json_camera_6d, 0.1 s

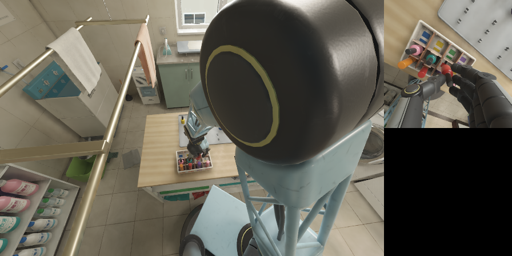R 39 156 798, 9 53 84, 78 -57 28, 12, tips 0 -17 176, 30 15 178, 0 18 179, -30 14 177. Base. Head 31 53. Camera 874, 0 -60 -80
{"arm": {"position": [0.039, 0.156, 0.798], "rotation": [-0.624, -0.631, 0.462, 0.777, -0.566, 0.277], "gripper": 0.012, "thumb": [0.000, -0.017, 0.176], "index": [0.030, 0.015, 0.178], "middle": [0.000, 0.018, 0.179], "ring": [-0.030, 0.014, 0.177]}, "base": [0.000, 0.000, 0.000], "head": [0.539, 0.930]}

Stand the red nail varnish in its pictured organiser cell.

{"arm": {"position": [0.038, 0.159, 0.801], "rotation": [-0.623, -0.631, 0.462, 0.777, -0.563, 0.280], "gripper": 0.000, "thumb": [0.000, -0.013, 0.175], "index": [0.030, 0.015, 0.177], "middle": [0.000, 0.013, 0.178], "ring": [-0.030, 0.014, 0.177]}, "base": [0.000, 0.000, 0.001], "head": [0.537, 0.929]}
